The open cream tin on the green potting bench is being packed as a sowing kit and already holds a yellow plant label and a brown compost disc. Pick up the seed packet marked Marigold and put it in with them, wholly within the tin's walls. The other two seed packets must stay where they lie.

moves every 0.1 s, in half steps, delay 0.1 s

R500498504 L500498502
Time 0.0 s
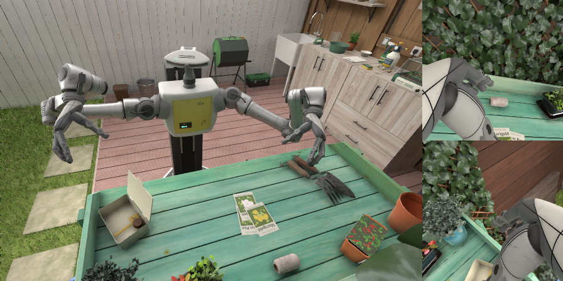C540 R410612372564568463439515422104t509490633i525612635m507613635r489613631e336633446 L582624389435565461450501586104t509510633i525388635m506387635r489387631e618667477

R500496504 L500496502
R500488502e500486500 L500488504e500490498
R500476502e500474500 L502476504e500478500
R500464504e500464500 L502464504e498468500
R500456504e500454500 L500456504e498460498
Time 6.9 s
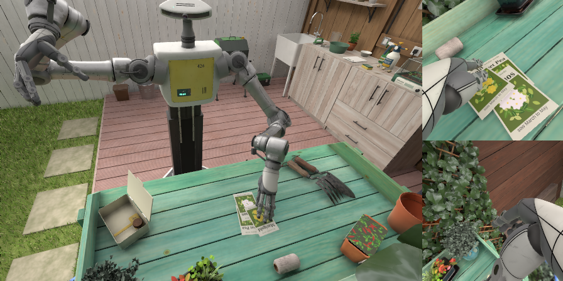C540 R410562372564568463439515422104t509490633i525612635m507613635r489613631e336583446 L557689385477597507502493600038t530395601i529348609m505334610r481344605e599660488

hold
L502500502
L502512492
L502524484
L500526486
L500526494500500498500
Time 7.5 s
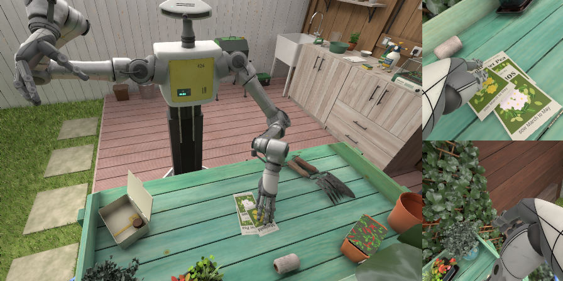C540 R410562372564568463439515422104t509490633i525612635m507613635r489613631e336583446 L557691383477597507502493600038t530395601i529348609m505334610r481344605e598660487

L502526500
L502522504
L502512504m500501502
L500508504m499501502
Lm499502503
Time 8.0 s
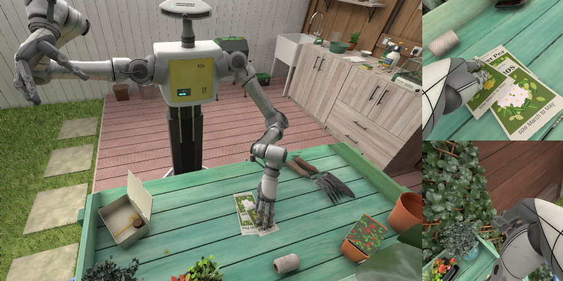C540 R410562372564568463439515422104t509490633i525612635m507613635r489613631e336583446 L557697382478597506502494600039t530395601i529348609m505333608r481343604e596662487

Lr499501502
Rt500501500i500499500m500498500r500498500 L502504502r499502502
Rt501505501i500495501m500495500r500495500 L504504494r499502503
Rt501508500i500492500m500492500r500492500 L506504484r499503503
Rt502509500i500491500m500490500r500490500 L506506478
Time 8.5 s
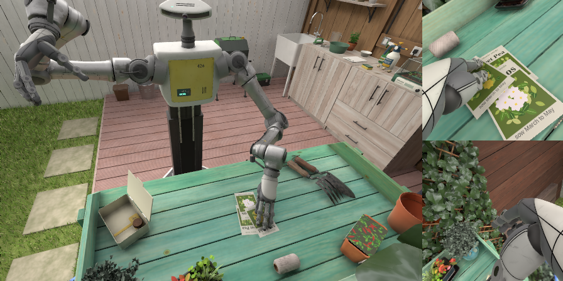C540 R410562372564568463439515422101t509492634i525610635m507610635r489611631e336583446 L558697381478597505502495600039t530395601i529348609m505333608r481342604e596662487

Rt502510500i500491500m500490500r500490500 L504506474m499503503r499502502
Rt502510500i500490500m500489500r500490500 L498506474r499503503
Rt502510500i500490500m500489500r500490500 L492506476m499504504
Rt502510500i500490500m500489500r500490500 L484504482r499503504
Rt502510500i500490500m500490500r500489500 L476504488m499504504r499503504
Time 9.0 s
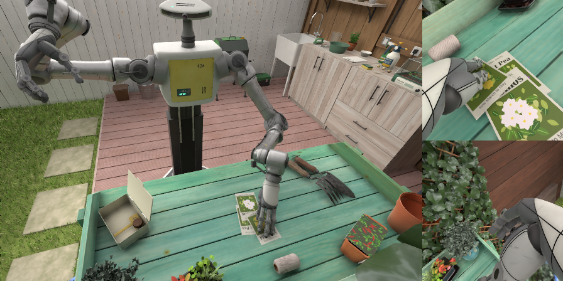C540 R410562372564568463439515422069t512508634i525593636m506593635r489594631e336583446 L557697373478597505502496600038t530395601i529348609m505334609r481343604e594661480

Rt502511501i500489500m500490500r500489500 L470506493
Rt502510501i500489500m500490500r500489500 L470506495m500504505
Rt501509500i500489500m500489500r500490500 L470506495m500504505r501503504
Rt501503500i500495500m500495500r500495500 L470506495m501504505r502503504
Rt501504500i500496500m500496500r500496500 L470506495r502502503
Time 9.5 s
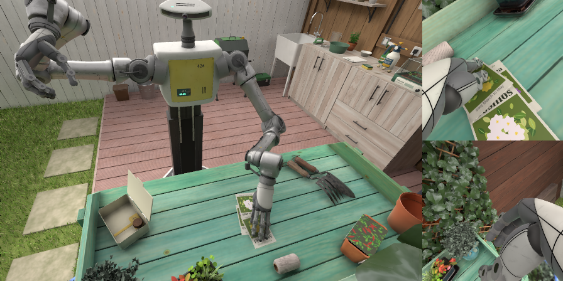C540 R410562372564568463439515422036t514524634i525576636m506576635r489576631e336583446 L550697370478598504501496600038t530395601i529348609m503334610r479343605e589662476

Rt501504500r500498500 L470506495
Rt500505499i500496499m500498499 L470506497r501503503
Rt500502500i500499500m500499500 L470506497m501504505
Ri500501500 L468506495r501502502
L470506495r501503503
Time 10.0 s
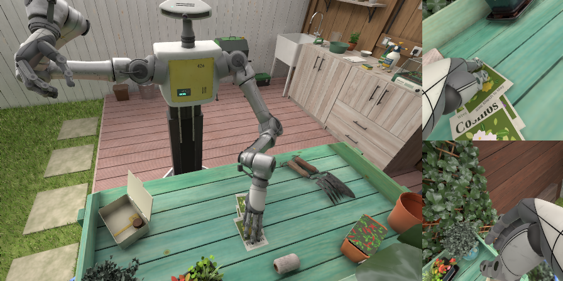C540 R410562372564568463439515422025t515530634i525571635m506572635r489573631e336583446 L543697368478598504501496600038t530395601i529348609m504334610r481343605e585663473

L470506495m500503504
L470506495m500503503r500503503
L470506495r500503503
L470506495m500505505
L470506495506502502500m499503503
